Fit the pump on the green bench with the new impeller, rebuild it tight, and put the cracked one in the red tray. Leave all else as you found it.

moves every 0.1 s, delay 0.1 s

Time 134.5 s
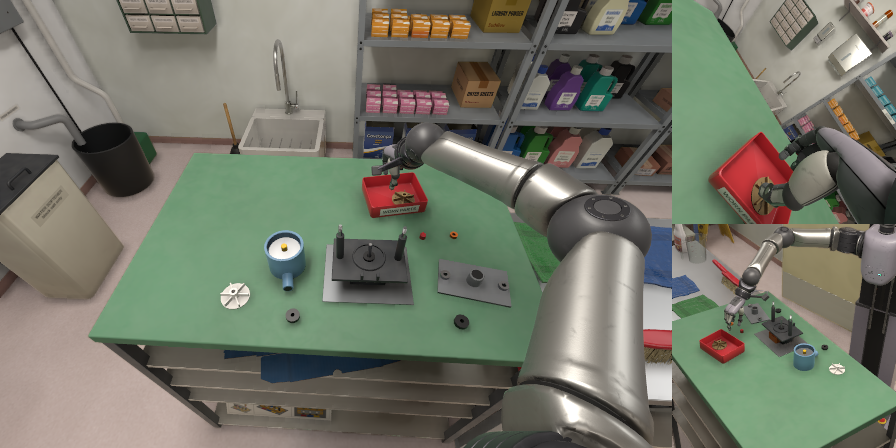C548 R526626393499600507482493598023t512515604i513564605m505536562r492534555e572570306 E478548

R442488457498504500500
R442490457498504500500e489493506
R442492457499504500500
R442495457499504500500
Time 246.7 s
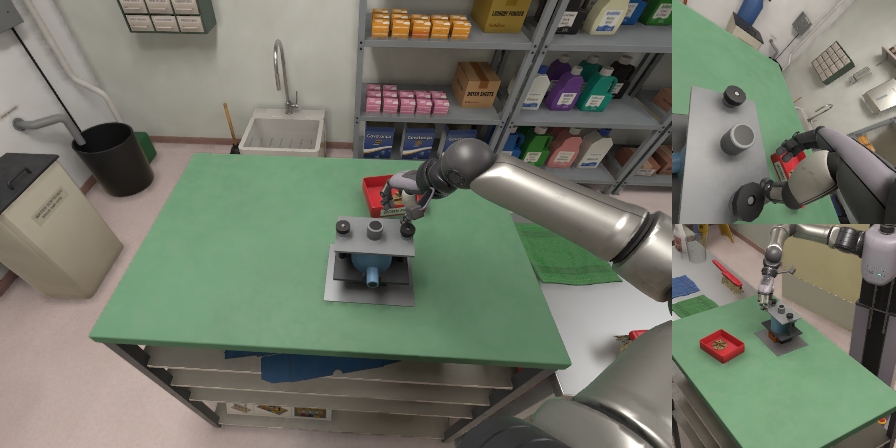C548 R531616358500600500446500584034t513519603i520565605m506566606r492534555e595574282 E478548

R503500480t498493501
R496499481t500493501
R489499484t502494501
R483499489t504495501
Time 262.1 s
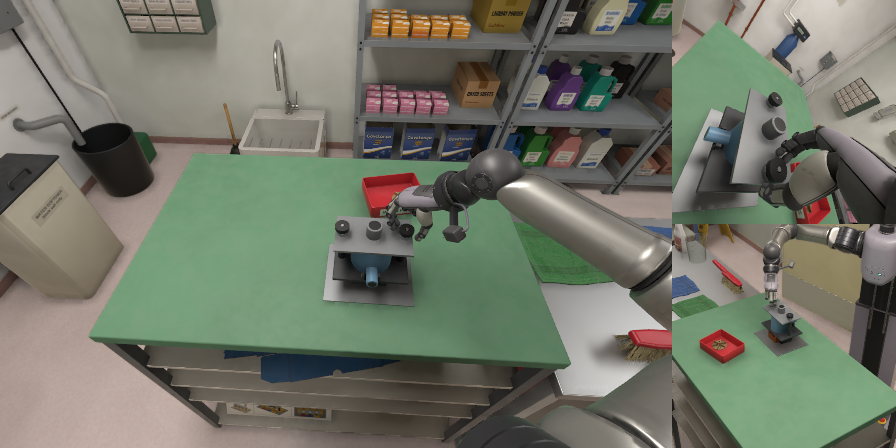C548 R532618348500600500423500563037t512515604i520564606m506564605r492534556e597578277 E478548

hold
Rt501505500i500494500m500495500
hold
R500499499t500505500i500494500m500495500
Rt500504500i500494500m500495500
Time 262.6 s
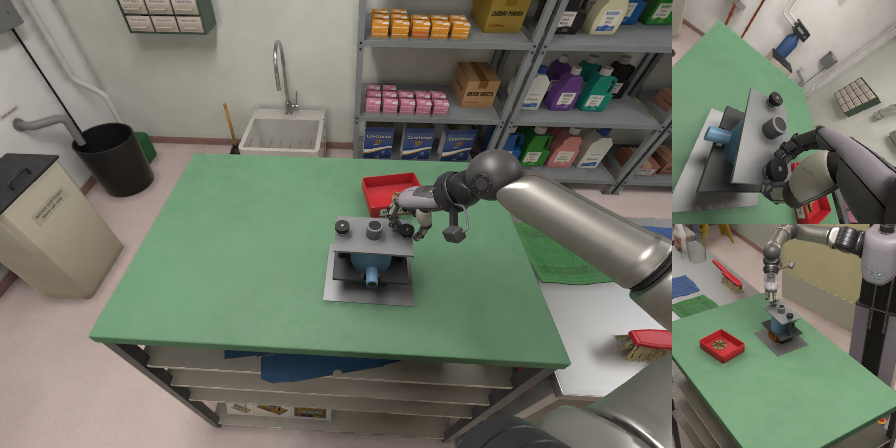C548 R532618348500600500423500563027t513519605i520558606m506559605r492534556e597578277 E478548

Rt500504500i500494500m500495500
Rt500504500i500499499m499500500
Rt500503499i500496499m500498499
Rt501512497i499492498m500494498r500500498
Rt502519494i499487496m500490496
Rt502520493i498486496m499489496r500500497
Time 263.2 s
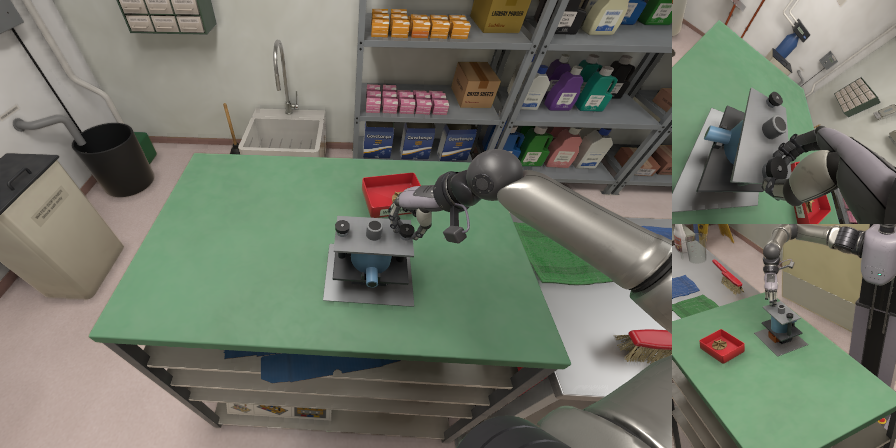C548 R533618348500600500423500563021t513523604i521555606m506556605r492534554e597579277 E478548

Rt502521493
R499499499r500500498
Rr500500498
Rr500500498
hold
Rr500500498
R499499500500503500500
R499499499500521500500
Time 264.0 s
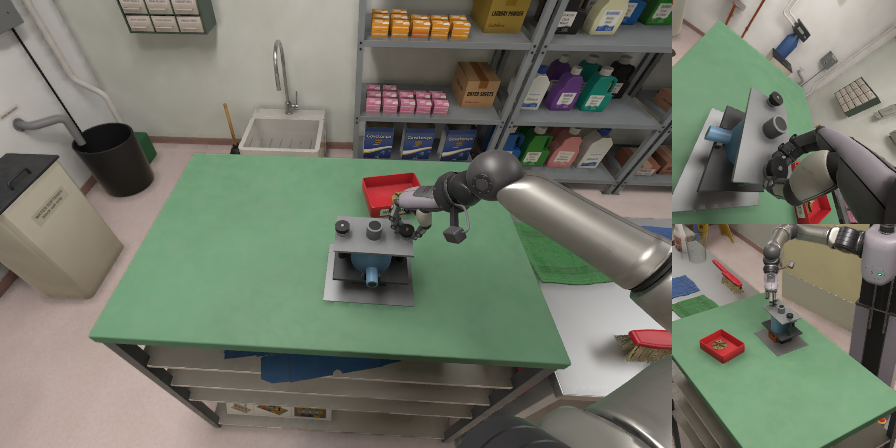C548 R533618348500600500423500563020t513523604i520555606m505555605r492534550e597579277 E478548

R499500499500542499500i498487496r500501498
R499499499500559500500
R499499500501565500500
R500498501502550501500t508517495i497489496r500501499
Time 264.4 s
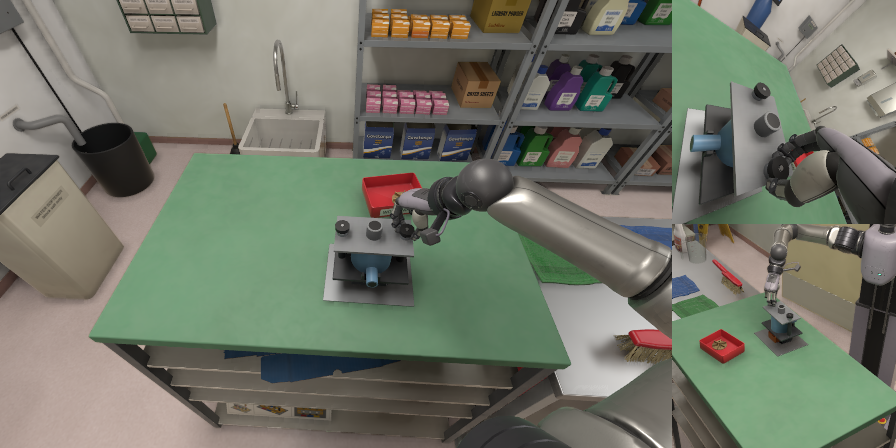C548 R533618348501600499460501591018t507524603i521554606m505556605r492535547e597578278 E478548

Rt512518494i497489496m500489496
R501498500501511501500t514519494
R501498500
Rt515520494
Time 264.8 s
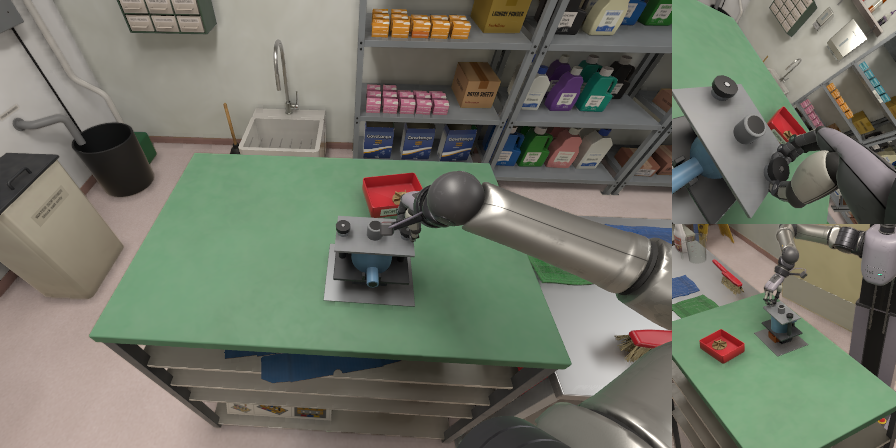C548 R533618348500600500492500600017t505524603i521553605m506555605r492536547e596576280 E478548

hold
Rt508511498i498494498m499494498
Rt500501500i500499500m500499500
Rt499499500i500501500m500501500
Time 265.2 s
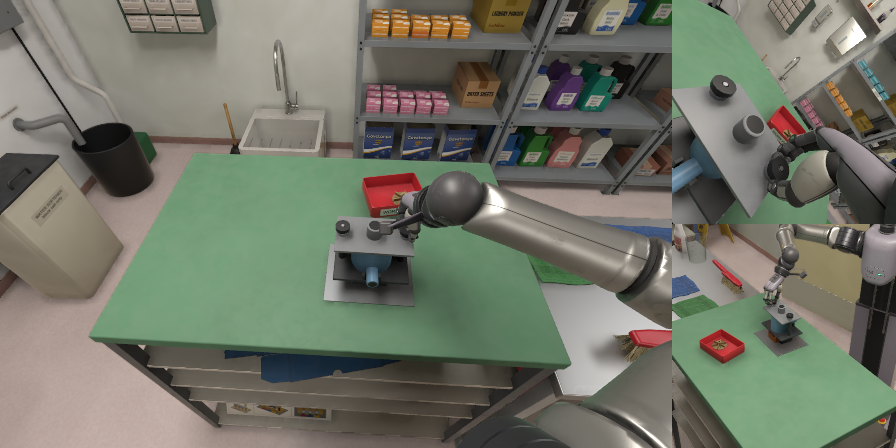C548 R533618348500600500493500600019t506523604i521553605m506556605r492536547e596576280 E478548

Rt500498500i500502500m500503500
Rt501497500i500503500m500504500
Rt502493500i500508500m500507500r500499502
Rt504486500i500518499m500514499r500499504
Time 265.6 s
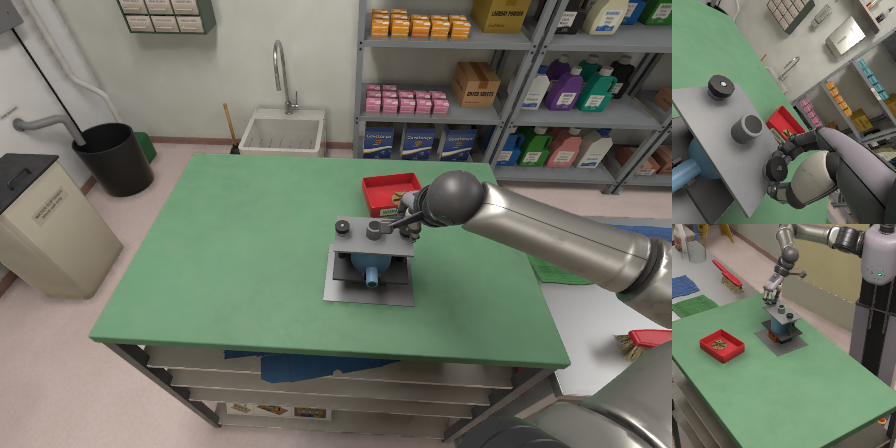C548 R533618348500600501493500600025t506520604i521557606m506559606r492536547e596576280 E478548

Rt505484501i499518500m500515500r500499504
Rt505488501r500499505
Ri499504500r500499505
Rm499502500
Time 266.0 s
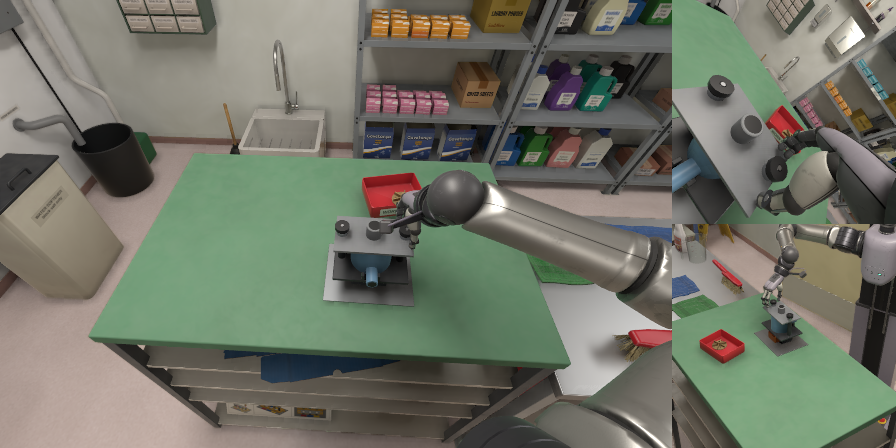C548 R533618348500600500493500600058t511504605i521575606m506575606r492534552e596576280 E478548

hold
R499496499
R499488499
R499479498
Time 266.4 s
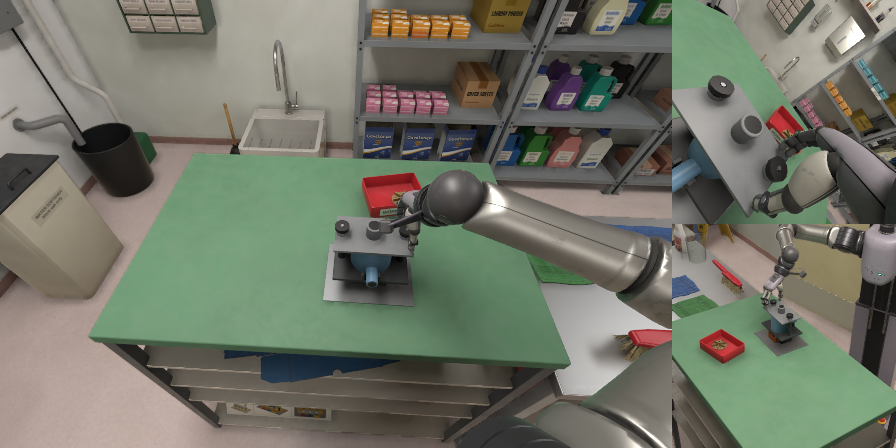C548 R533616348500600500493500600060t512503605i520575605m505576605r492534555e596576280 E478548

R499471495
R499465488
R499460475
R499460464
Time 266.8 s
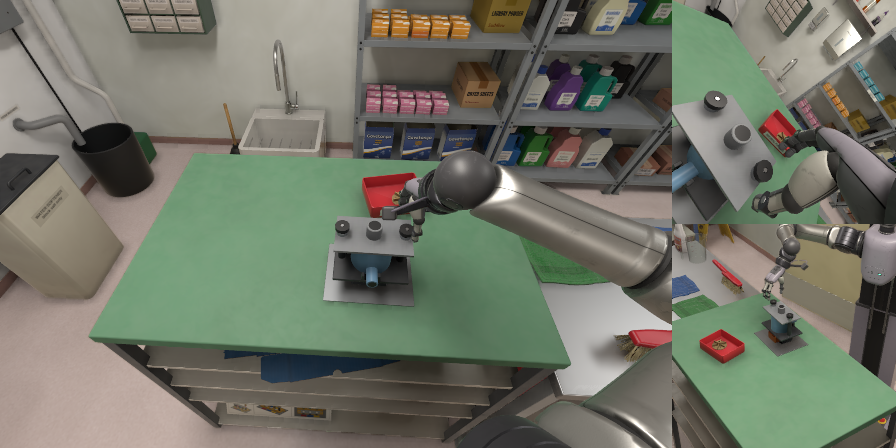C548 R533606345500600501493499600060t512503605i520575605m505576605r492534555e596575279 E478548

R500464457
R500475460
R500489469
R499499481
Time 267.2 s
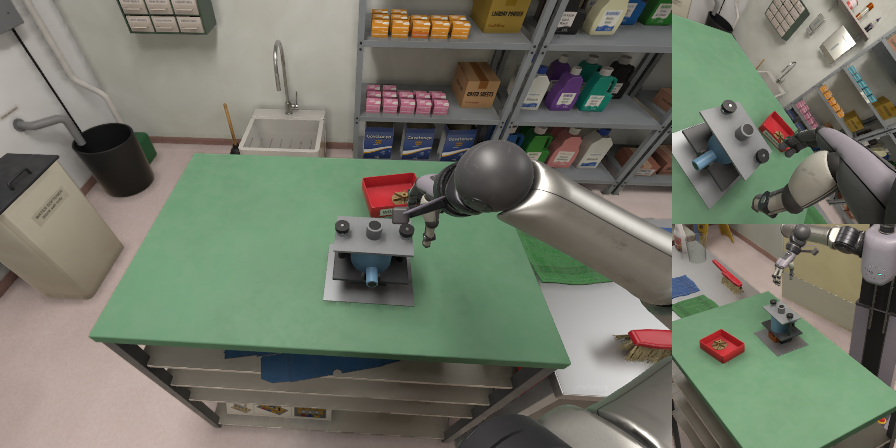C548 R533597332500600501493499600060t512503605i520575605m505576605r492534555e598579276 E478548

R498502491
hold
hold
hold
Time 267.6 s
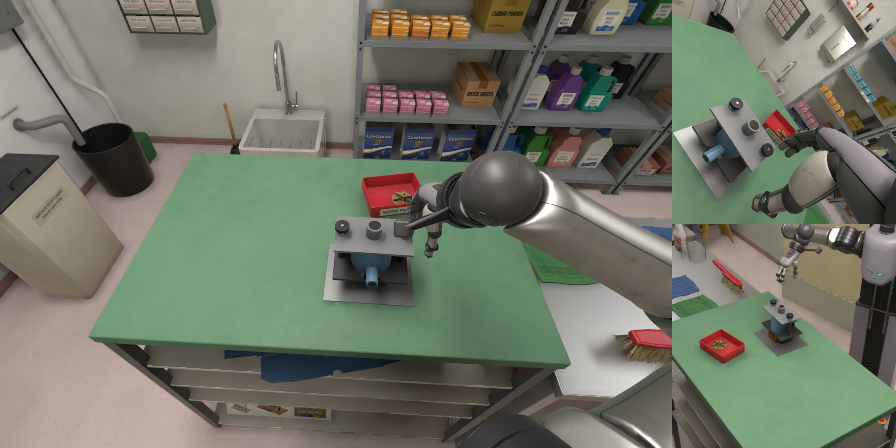C548 R533597330500600501493499600060t512503605i520575605m505576605r492534555e598580275 E478548

hold
hold
hold
hold
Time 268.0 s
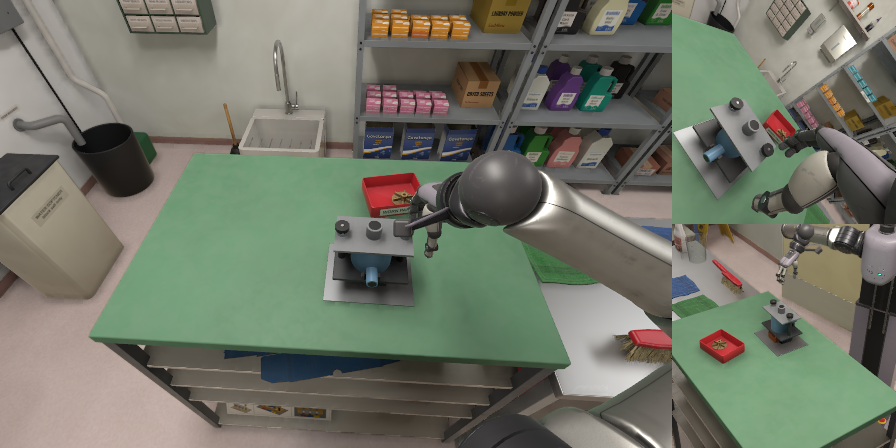C548 R533597330500600500493500600060t512503605i520575605m505576605r492534555e598579275 E478548

hold
hold
hold
hold
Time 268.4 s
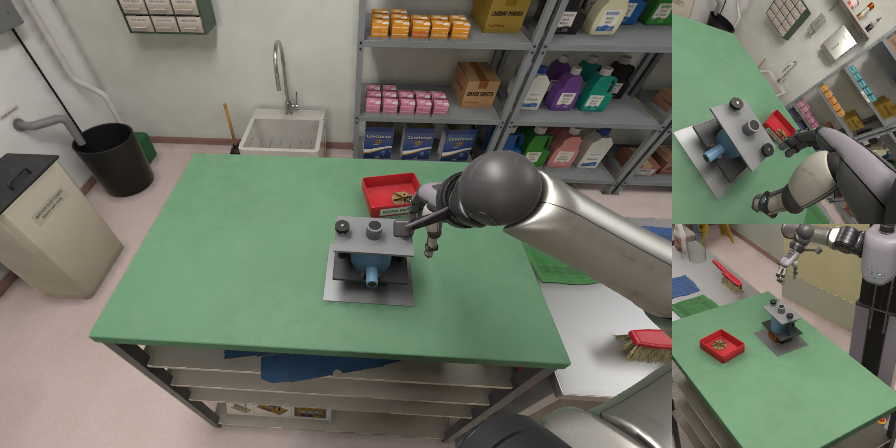C548 R533597330500600500493500600060t512503605i520575605m505576605r492534555e598579275 E478548

done
